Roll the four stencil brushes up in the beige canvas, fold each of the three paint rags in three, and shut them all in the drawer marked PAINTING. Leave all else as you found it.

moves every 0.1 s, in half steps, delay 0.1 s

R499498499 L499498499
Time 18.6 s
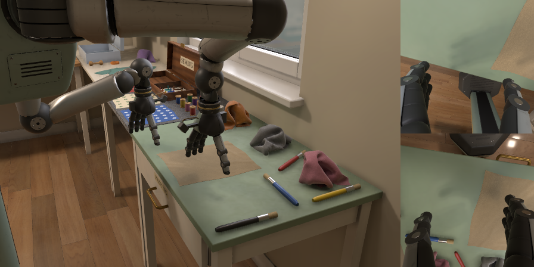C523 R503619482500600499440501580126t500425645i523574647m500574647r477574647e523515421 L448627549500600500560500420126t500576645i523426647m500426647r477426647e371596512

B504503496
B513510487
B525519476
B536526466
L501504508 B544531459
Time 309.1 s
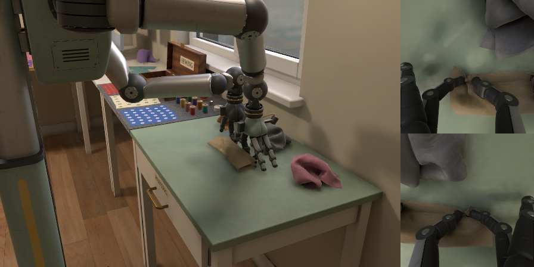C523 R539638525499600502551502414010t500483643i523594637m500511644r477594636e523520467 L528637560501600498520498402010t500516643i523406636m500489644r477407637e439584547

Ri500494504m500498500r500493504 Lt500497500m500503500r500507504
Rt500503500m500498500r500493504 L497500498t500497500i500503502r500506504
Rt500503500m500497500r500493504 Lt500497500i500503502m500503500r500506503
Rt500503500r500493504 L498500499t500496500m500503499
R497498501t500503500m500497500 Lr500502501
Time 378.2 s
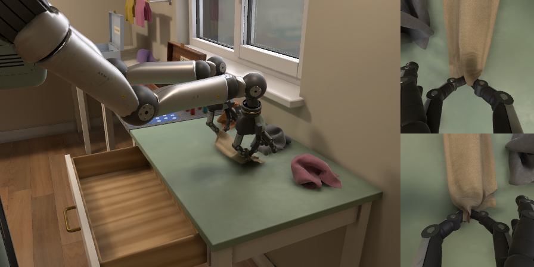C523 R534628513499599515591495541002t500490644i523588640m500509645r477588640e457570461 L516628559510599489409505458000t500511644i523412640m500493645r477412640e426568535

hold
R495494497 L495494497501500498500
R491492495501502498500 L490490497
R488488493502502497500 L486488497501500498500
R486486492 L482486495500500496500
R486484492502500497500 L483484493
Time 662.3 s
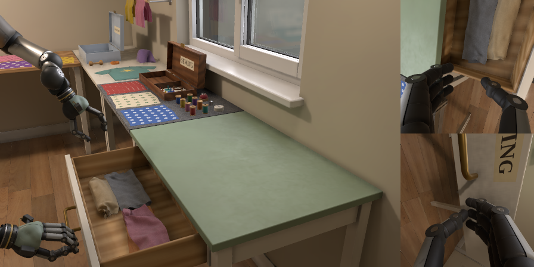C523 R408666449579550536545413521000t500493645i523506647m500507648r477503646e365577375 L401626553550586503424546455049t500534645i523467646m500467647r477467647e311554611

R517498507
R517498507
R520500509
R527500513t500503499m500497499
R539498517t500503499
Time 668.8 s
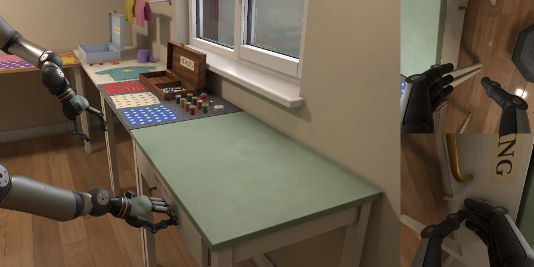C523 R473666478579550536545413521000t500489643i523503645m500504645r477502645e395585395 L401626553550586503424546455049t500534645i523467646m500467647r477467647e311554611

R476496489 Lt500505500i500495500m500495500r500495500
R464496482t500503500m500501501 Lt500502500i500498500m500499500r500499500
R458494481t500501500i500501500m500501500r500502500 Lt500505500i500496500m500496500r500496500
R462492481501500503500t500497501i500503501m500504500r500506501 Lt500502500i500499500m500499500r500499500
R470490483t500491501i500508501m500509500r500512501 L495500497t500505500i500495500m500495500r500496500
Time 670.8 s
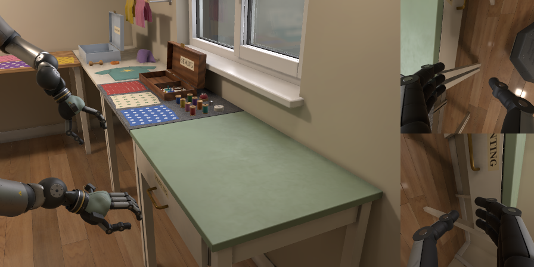C523 R446654462571560537556420520030t500476645i523522647m500523647r477522647e389572372 L398626552550586503424546455079t500549645i523452647m500452647r477452647e309553611

R476486486500500504500t500495500i500504500m500504500r500505500 L495498497t500505500i500496500m500496500r500496500
R477486484500500504500t500499500i500501500m500501500r500501500 L494498499t500501500i500499500m500499500r500499500
R477484484500500504500t500496500i500504500m500504500r500504500 L494500499t500504500i500496500m500496500r500496500
R477484484500500504500t500499500i500501500m500501500r500501500 L495500497t500501500i500499500m500499500r500499500
R482488487501500503500t500495500i500504500m500504500r500504500 Lt500504500i500496500m500496500r500496500
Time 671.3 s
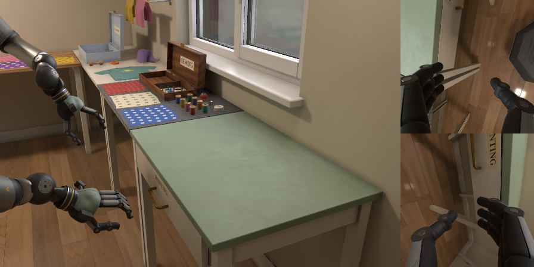C523 R439650458568563537560423521037t500472645i523527647m500527647r477526647e388567367 L397626551550586503424546455086t500553645i523449647m500449647r477448647e308553611

R487492490501500503500t500493500i500507500m500507500r500507500 L497498498t500507500i500493500m500493500r500494500
R491494495t500490500i500510500m500510500r500510500 Lt500510500i500490500m500490500r500490500
Rt500488500i500511500m500511500r500512500 Lt500510501i500489500m500489500r500489500
Rt500487500i500512500m500512500r500512500 Lt500511500i500489500m500489499r500488499
Rt500487500i500512500m500512500r500512500 Lt500512500i500489500m500488499r500491500
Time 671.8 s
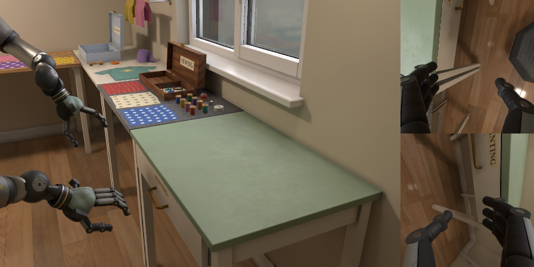C523 R437648456567564537561424520058t500462645i523537647m500537647r477537647e388564365 L397626551550586503424546455108t500563645i523437647m500437647r477437647e308553611

Rt500487500i500512500m500512500r500512500 Lt500511500i500493500m500490499r500493500
Rt500487500i500512500m500512500r500512500 Lt500507500i500494500r500494500
Rt500487500i500512500m500512500r500512500 Lt500504500
Rt500487499i500512499m500512499r500512499
Rt500488499i500512499m500512499r500512499
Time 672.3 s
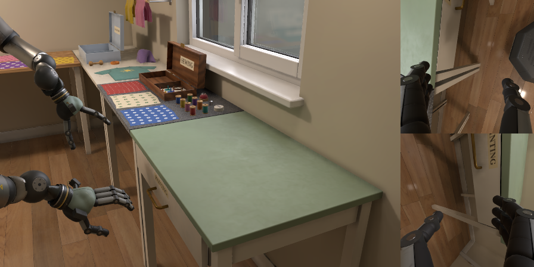C523 R437648456567564537561424520093t500444645i523555647m500555647r477555647e388564365 L397626551550586503424546455126t500575645i523426647m500426646r477426647e308553611

Rt500488500i500512500m500512500r500511500
Rt500489501m500512500r500511501
Rt500491501i500506501m500506501r500509501
Rt500495501i500506500m500505500r500506500
Rt500495500
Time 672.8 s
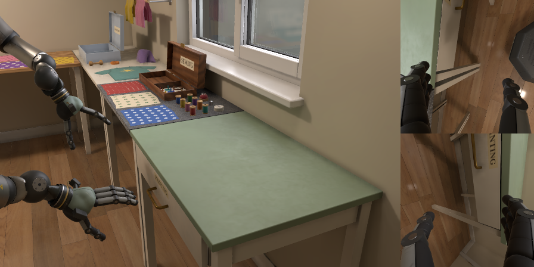C523 R437648456567564537561424520125t500428646i523570647m500571647r477573647e388564365 L397626551550586503424546455126t500576645i523426647m500426646r477426647e308553611

Rt500497499
hold
Rt500499499
hold
hold
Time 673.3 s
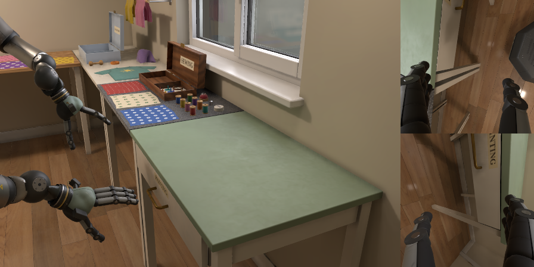C523 R437648456567564537561424520126t500425645i523574647m500574647r477574647e388564365 L397626551550586503424546455126t500576645i523426647m500426646r477426647e308553611

hold
hold
hold
hold
hold
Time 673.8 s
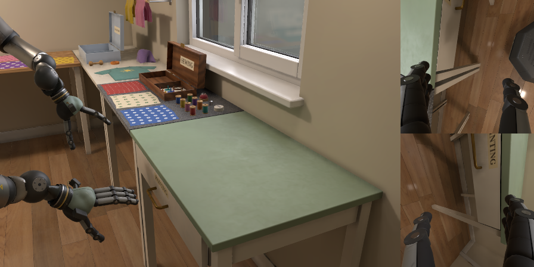C523 R437648456567564537561424520126t500425645i523574647m500574647r477574647e388564365 L397626551550586503424546455126t500576645i523426647m500426646r477426647e308553611

done
